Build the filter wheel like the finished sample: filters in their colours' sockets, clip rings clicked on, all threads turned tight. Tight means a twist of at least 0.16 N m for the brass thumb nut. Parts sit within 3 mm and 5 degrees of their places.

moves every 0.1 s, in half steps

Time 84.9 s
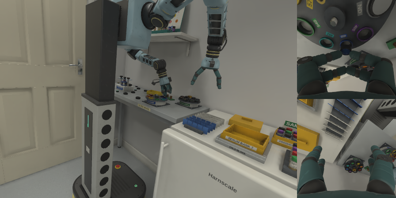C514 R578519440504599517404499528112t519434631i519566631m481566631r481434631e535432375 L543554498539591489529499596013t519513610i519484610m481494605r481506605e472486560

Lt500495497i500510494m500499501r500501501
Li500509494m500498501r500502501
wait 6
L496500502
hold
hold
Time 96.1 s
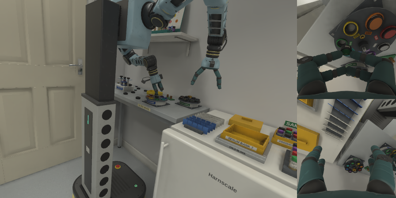C514 R578519439504599517404499528112t519434631i519566631m481566631r481434631e535432375 L526550489540591504492500600013t519514609i519485610m481494604r481506604e465497552

L511528483
L503520492
L498512498t500492495i500513491m500501499r500499499
Lt500495497i500509494m500498502r500502502
Li500508495m500497502r500503502
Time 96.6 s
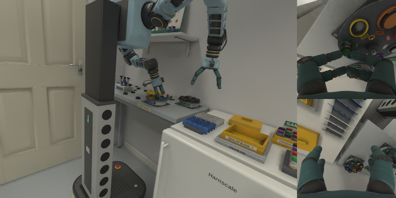C514 R578519440504599517404499528112t519434631i519566631m481566631r481434631e535432375 L529555486541591503494500600013t519514609i519485610m481493605r481506605e466498549

hold
hold
L498500500
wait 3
L496502500
L496506502
L496510502
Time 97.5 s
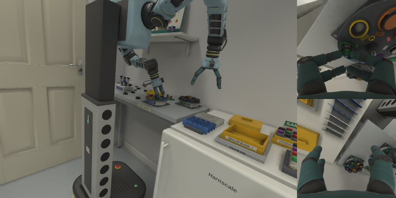C514 R578519440504599517404499528112t519434631i519566631m481566631r481434631e535432375 L529555486541591503494500600013t519514609i519485610m481491606r481509606e466498549

L496512502
L496512500
L498512500
L498514500i500509494m500501499r500499499
L500514502500500500500t500494497i500510494m500502499r500498499
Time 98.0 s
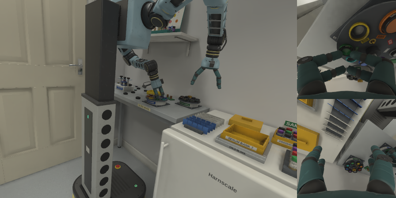C514 R578519440504599517404499528112t519434631i519566631m481566631r481434631e536432375 L528557486541591503494500600013t519514609i519485609m481491606r481508606e466498549

L500512502t500495498i500509495m500501500r500499500
Lt500494497i500510494m500501499r500499499
L498506502t500493496i500511493m500502499r500498499
L496502502m500503498r500497498
Lt500492495i500513491m500504497r500496497
Lt500491494i500514490m500504497r500496497
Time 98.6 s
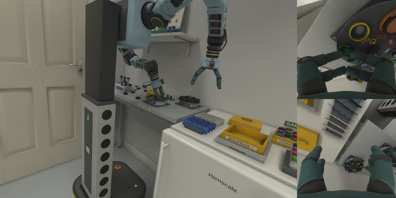C514 R578519439504599517404499528112t519434631i519566631m481566631r481434631e536432375 L529557486540592502494500600013t519514609i519485609m481493604r481506604e466498549

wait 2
L496500500t500495498i500507496m500501499r500499499
L496496502t500501500i500500499m500499500r500501500
L495482508500498500500t500502500i500498500m500498500r500502500
L492468521500496500500t500505500i500495500m500496500r500504500
L482454548500490502500t500505500i500493500m500491502r500510502
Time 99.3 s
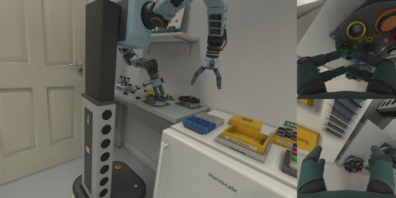C514 R578519440504599517404499528112t519434631i519566631m481566631r481434631e535432375 L528556487540591503493500600017t519516609i519483609m481492605r481508605e465498550

L472448575498484506500t500504500i500497500m500490503r500510503e479478558
L462452605499478508500m500491503r500509503
L458458624499474510500m500494503r500506503
L455468636499470510500
L451476642499470510500
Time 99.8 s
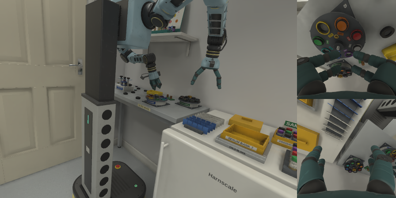C514 R578519440504598517404499528112t519434631i519566631m481566631r481434631e536432375 L521547508534594507478501598024t519520609i519479609m481481609r481519609e457494564

L450482645499468510500
L450488645497470510500
L450492645497468510500
L450496645497470510500
L450498647497470510500
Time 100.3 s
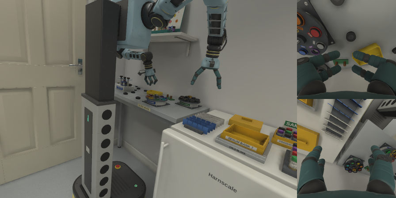C514 R578519440504598517404499528112t519434631i519566631m481566631r481434631e535432375 L513545533527596511461501592024t519520609i519480609m481480609r481520609e440487577

L450502647497470510500
L450504647497470510500
L450508645497470508500
L450510645495470508500
L448514645495470506500
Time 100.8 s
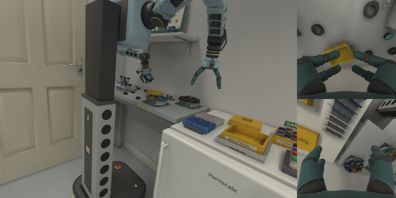C514 R578519440504598517404499528112t519434631i519566631m481566631r481434631e535432375 L503546564518598512442500581024t519520609i519480609m481480609r481520609e424478584

L448516645495470506500
L447520643495470506500e457462510
L447522643497472506500
L447524641497472506500
L447528641495472506500
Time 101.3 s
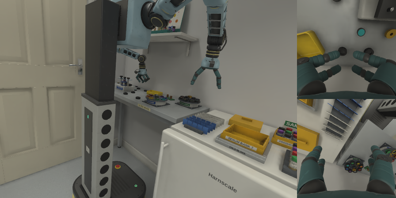C514 R578519440504599517404499528112t519434631i519566631m481566631r481434631e535432375 L493551592511599511427500569024t519520609i519480609m481480609r481520609e416471585

L447532641495472506500
L447536639494472504500
L445540635494474504500
L446544627496476504500
L449546618496478504500
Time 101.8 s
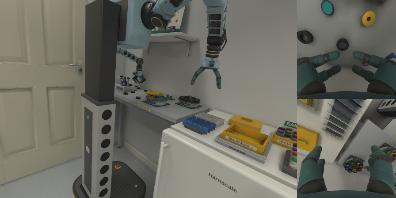C514 R578519440504599517404499528112t519434631i519566631m481566631r481434631e535432375 L485557616506599508417501556024t519520609i519480609m481480609r481520609e416471586

L454546602498480502500
L461544585498482502500
L467540567498486502500
L474536550500490502500
L481528534500494502500
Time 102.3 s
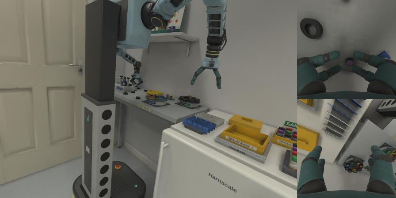C514 R578519440504599517404499528112t519434631i519566631m481566631r481434631e535431375 L477566634504600506411500546024t519520609i519480609m481480609r481520609e424476585

L488520519
L493512509
hold
hold
hold
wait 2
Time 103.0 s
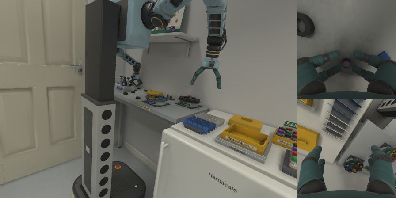C514 R578519440504599517404499528112t519434631i519566631m481566631r481434631e535431375 L476569636503600506411500545024t519520609i519480609m481480609r481520609e427477584

hold
L500506498
L500510498
L500512498
hold
hold
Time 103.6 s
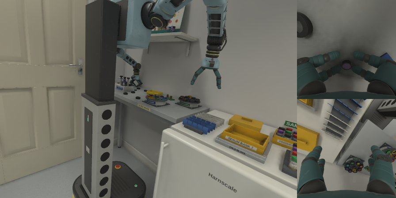C514 R578519440504599517404499528112t519434631i519566631m481566631r481434631e535431375 L476570636503600506411500545024t519520609i519480609m481480609r481520609e428478584

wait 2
Lt500495500i500506500m500505500r500495500
Li500510500
Lt500495500i500505500m500505500r500495500
Lt500495500i500505500
Lt500495500i500504500m500499500r500501500
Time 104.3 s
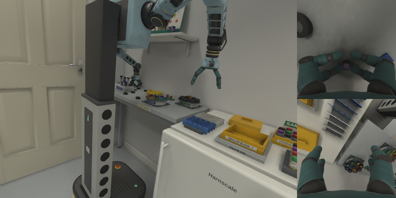C514 R578519440504599517404499528112t519434631i519566631m481566631r481434631e535431375 L476570635503600506411500545011t519514609i519487609m481484609r481516609e428478584

Lt500498499i500504498m500504498r500496498
Lt500500498i500503497m500504497r500495497
Lt500499498i500504497m500506497r500493497
Lt500498499m500506498
Li500503499m500507497r500493497
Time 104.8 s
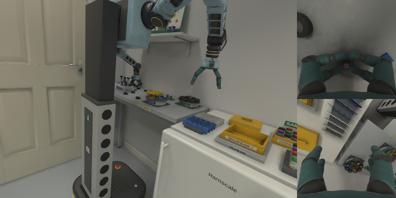C514 R578519440504599517404499528112t519434631i519566631m481566631r481434631e535432375 L476570635503600506411500545002t519511607i519492606m481485609r481515609e428478584

Lt500498499i500502499
Li500502499m500508496r500492496
Lt500498499i500502499m500509495r500491495
Li500502499
Li500503498m500510494r500490494
Lt500499499r500489494
L498500500i500501500m500509495r500491495
L498498500t500503502i500496503m500504499r500496499
L500494500m500504498r500496498
L500486500m500504498
L498480498t500497498i500503497m500509494r500491494
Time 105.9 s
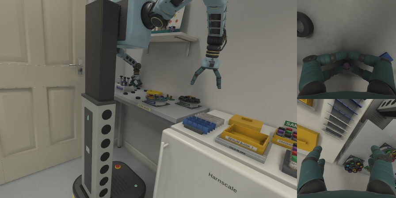C514 R578519440504599517404499528112t519434631i519566631m481566631r481434631e535432375 L476569636503600506411500545003t519511608i519492608m481485610r481515610e428478584

L498482498t500494495i500509493m500514490r500486490
Lt500494495i500509492m500515489r500485489
L498494498t500496497i500507495
Lt500499500i500502499m500511492r500489492
Lt500503502i500497502m500506496r500493496
